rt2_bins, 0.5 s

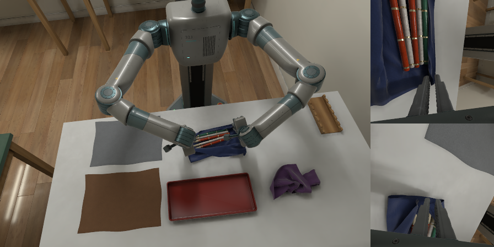R 557 -134 898, -35 0 -94, -92 -21 34, 12. L 492 125 897, -64 0 -77, -75 -21 63, 13. Base. Camera 1057 -133 1934, -51 1 -86, 11 99 -6

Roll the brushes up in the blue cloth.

0 129 128 134 128 129 128 223 132 129 134 128 128 128 222 128 128 128
